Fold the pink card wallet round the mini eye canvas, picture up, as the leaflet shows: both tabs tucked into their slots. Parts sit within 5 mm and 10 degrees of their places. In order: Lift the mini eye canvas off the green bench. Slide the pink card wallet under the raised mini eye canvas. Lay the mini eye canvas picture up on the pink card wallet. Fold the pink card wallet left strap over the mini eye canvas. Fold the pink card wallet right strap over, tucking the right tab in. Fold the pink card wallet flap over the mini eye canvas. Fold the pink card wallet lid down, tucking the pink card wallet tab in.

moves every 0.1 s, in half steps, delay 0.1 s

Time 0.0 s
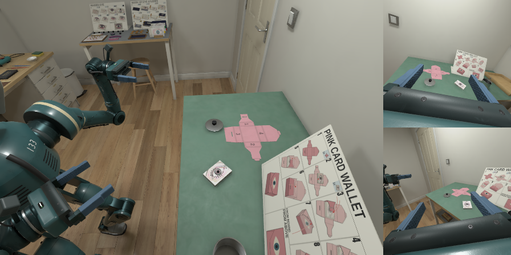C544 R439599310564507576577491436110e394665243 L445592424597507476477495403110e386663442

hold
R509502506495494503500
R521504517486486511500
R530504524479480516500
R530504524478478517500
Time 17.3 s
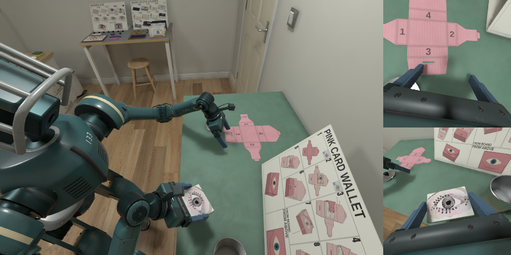C544 R498645312568564534545500411099e435654239 L536664400544589491484498401110e456656436

L528500551507470510500e518462512
L516500532503480505500e511472510
L506500513503492501500e502484511
L501500502
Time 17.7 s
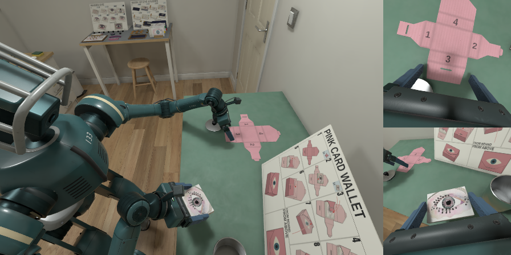C544 R498645312568564534545500411099e435654239 L539664407541591500499500400110e458650438

L500500500500500500500
L500500500
hold
hold
L499512498
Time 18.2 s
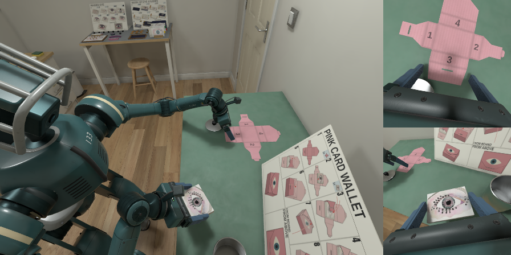C544 R498645312568564534545500411099e435654239 L539664408541591500499501400110e459650438

L499526498500502500500
L499530498
L499526498500502500500
L497516499
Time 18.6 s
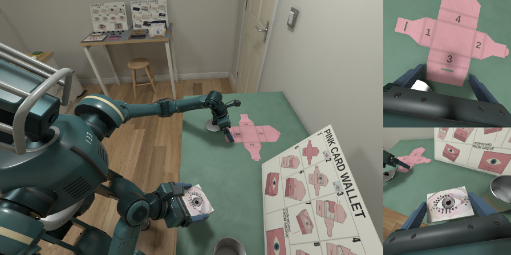C544 R498645312568564534545500411099e435654239 L539670407541591500498501400110e457652439

L498510501
hold
hold
L500502500500500500486
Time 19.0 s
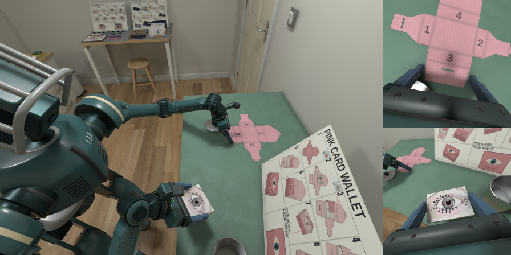C544 R498645312568564534545500411099e435654239 L539671407541591499498500400110e456652439

hold
hold
hold
hold
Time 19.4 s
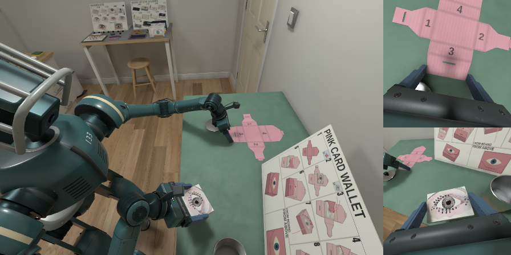C544 R498645312568564534545500411099e435654239 L539671407541591499498500400096e456652439

hold
L502494499
L504486500
L516482499500500493500
L529486498499500487460
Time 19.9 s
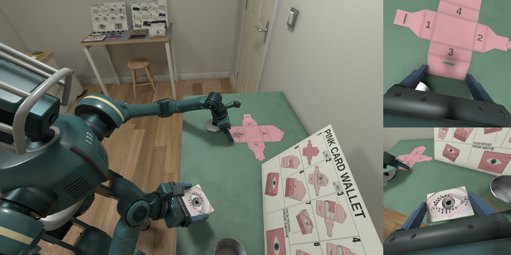C544 R498645312568564534545500411099e435654239 L540668407543591499498500400096e457651439

L535496499500500488460
L531504499501500494460
L519504500500500500460
L507502500500500500465
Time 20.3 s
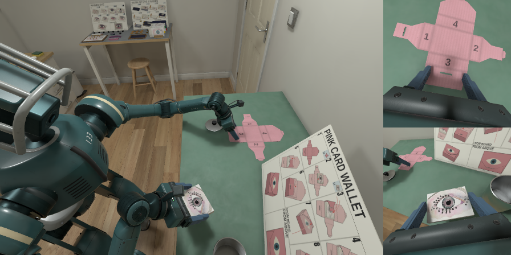C544 R498645312568564534545500411099e435654239 L547668407547588499498500400066e459651436

hold
L498500501500500500460
L500500500500500500460
L500500500500500500467
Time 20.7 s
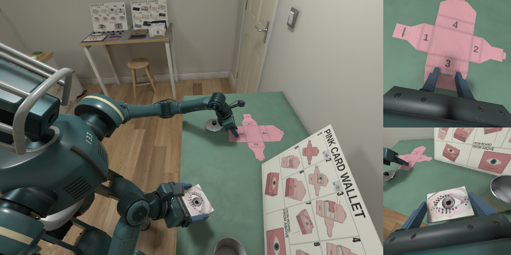C544 R498645312568564534545500411099e435654239 L547668407547588499498500400030e459651436

hold
hold
hold
hold
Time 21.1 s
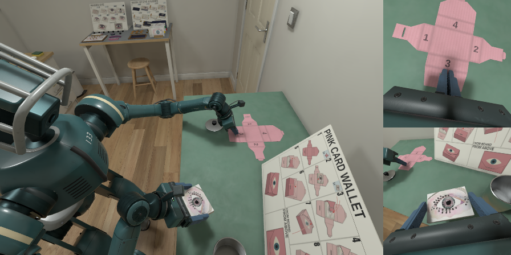C544 R498645312568564534545500411099e435654239 L547668407547588499498500400003e459651436

L500506500
L500514500
L500516500
L500512500
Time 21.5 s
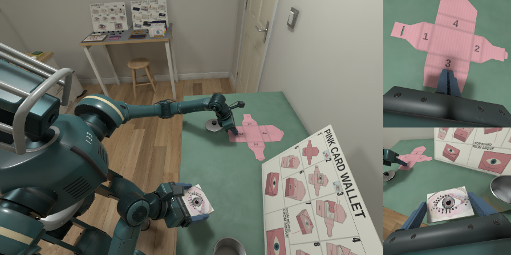C544 R498645312568564534545500411099e435654239 L547670407547588499498500400003e459652437

L500510500
L500512500
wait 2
L501504502
L503498501
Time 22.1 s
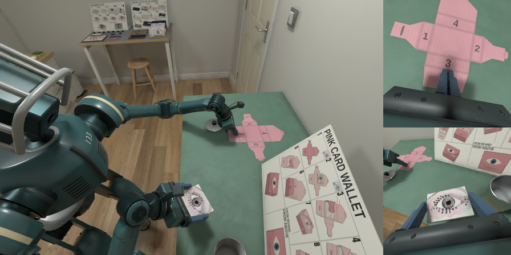C544 R498645312568564534545500411099e435654239 L547670407548588499498500400003e458652437

L506498501
L507500500
L504506500
L502508499
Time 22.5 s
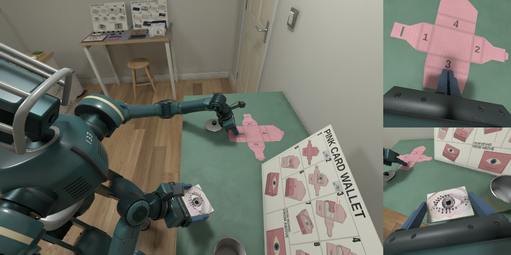C544 R498645312568564534545500411099e435654239 L548670407547588499498500400003e459651436

L500508500
L500510500
hold
hold
L496512498
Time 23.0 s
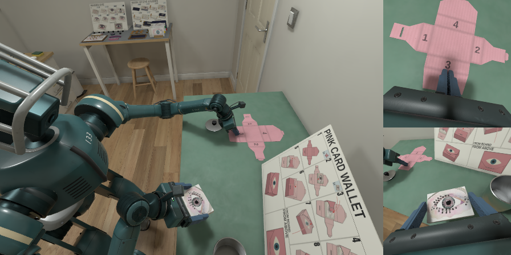C544 R498645312568564534545500411099e435654239 L548670407547588499498500400003e459652436

L493514493
L487514487499502503500
L481514479499504503500
L475514473499506503500
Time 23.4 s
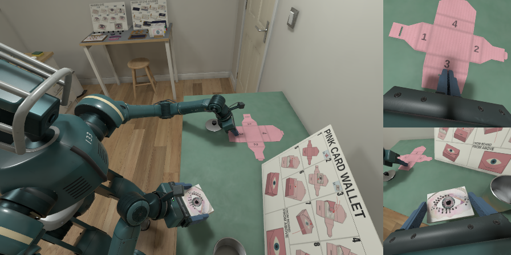C544 R498645312568564534545500411099e435654239 L546670405548587499497501400002e458652437

L469514467499508503500
L468514468499508506500
L468514468499508506500
L469514470500508504500
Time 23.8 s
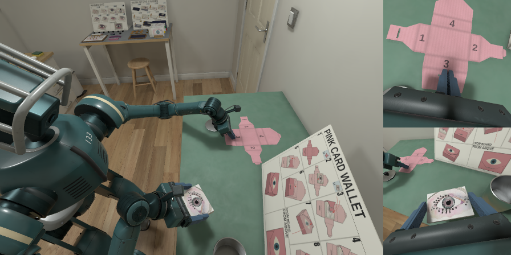C544 R498645312568564534545500411099e435654239 L541670400548587497492501400002e456654438

L469512470500508504500e491514497
L467512474499508506500
L466514477498508504500
L469512482499508503500
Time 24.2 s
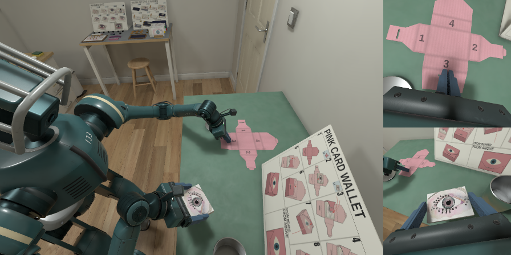C544 R498645312568564534545500411099e435654239 L535670395548588494487501401003e454655438

L473512484
L478512488499504506500
L483512492
L490512495499502503500
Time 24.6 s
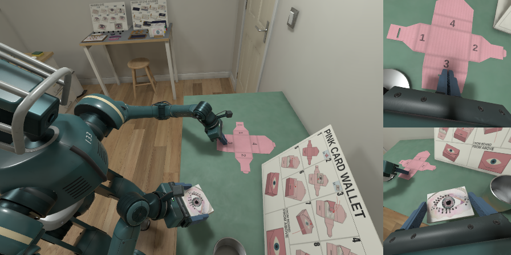C544 R498645312568564534545500411099e435654239 L531670392548588493484500401003e453656439

hold
L494512499500502504500
hold
hold
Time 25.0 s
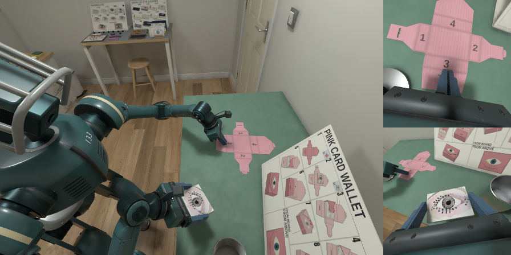C544 R498645312568564534545500411099e435654239 L530670392548588492484500401003e453656439

hold
L489514498
L482516495500504504500
L471516492500506504500
L463516491500508504500
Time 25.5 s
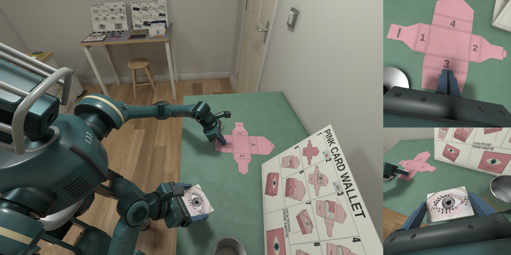C544 R498645312568564534545500411099e435654239 L529670392548587492482500402003e451656441

L456516488500510504500
L450516485500510504500
L446516480500510504500
L445516474502512506500
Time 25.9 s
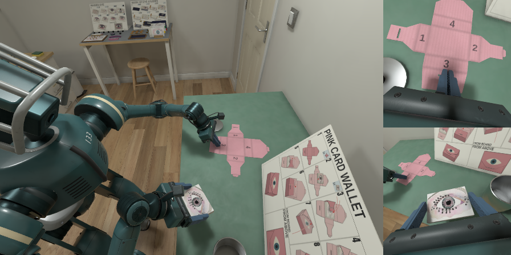C544 R498645312568564534545500411099e435654239 L520670389548587489476501403003e447656444

L446516468500510507500
L447516463499510506500
L451516460499508506500
L453516457499508506500
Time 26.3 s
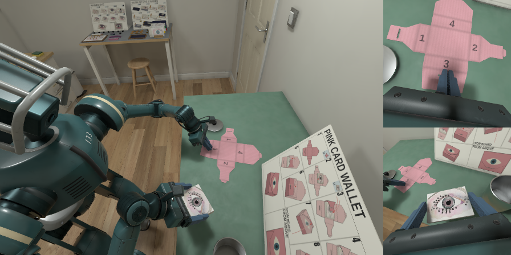C544 R498645312568564534545500411099e435654239 L510671383547587486470501405003e445657445

L454516454500506504500
L454516451500506504500
L457516452
L456516450499506506500e517502482
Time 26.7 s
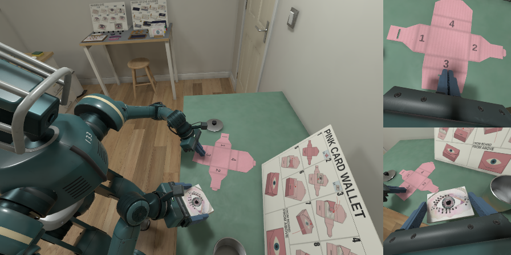C544 R498645312568564534545500411099e435654239 L502671374547587485467501406003e448660441

L459514451e523492488
L460514450e525492484
L459514448e527496475
L462514448499502506500e528496473
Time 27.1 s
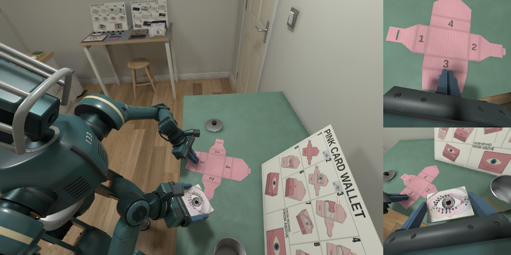C544 R498645312568564534545500411099e435654239 L495671365546587484466501406003e454658437

L462514448e530496469
L462514448e530494469
L465514453e526492471
L470514460e523490476
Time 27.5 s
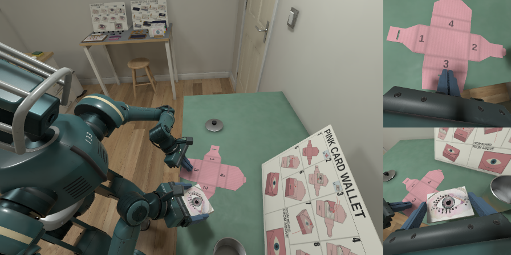C544 R498645313568564534545500411099e435654239 L488671355546587485466502406002e461655431

L474514464e521488481
L475514469e520488483
L478514474e515490486
L485514481e511492491
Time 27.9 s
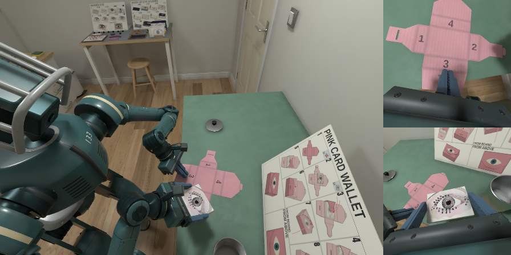C544 R498645312568564534545500411099e435654239 L484671350546587484465501406002e465652427

L489514486e508492497
Le504492502
hold
hold
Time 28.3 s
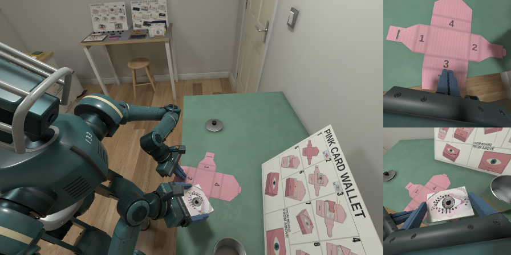C544 R498645313568564534545500411099e435654239 L483671348546587484466501406002e467649426

hold
L496504498499502503500
L500492500500502500540e507480507
L509470506498508497540e511452524
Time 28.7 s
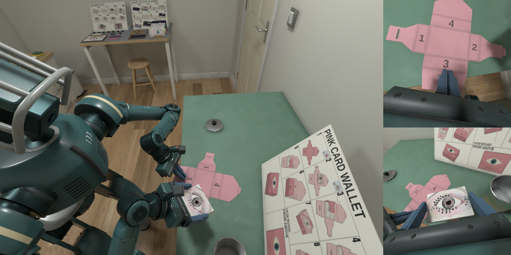C544 R498645312568564534545500411099e435654239 L483669348546587484464502407012e468648427

L515454512495516496540e501444542
L519462519494524494540e480458558
L524478523492530491500e458472575
L526488526491534489500e443486577
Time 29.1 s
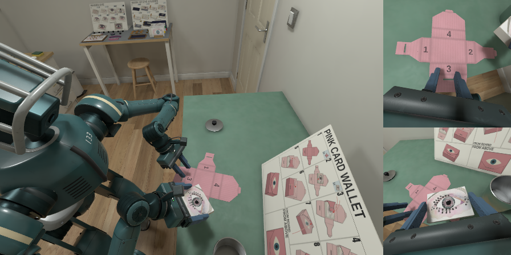C544 R498645312568564534545500411099e435654239 L487663352546584473450500413043e464639438

R501502502500502500500 L528490525492536491500e440488572
R504504514500510500500 L528492525492536491500
R508508531500520500500 L525494524492534491500
R511510538500524500500 L525494524490534492500
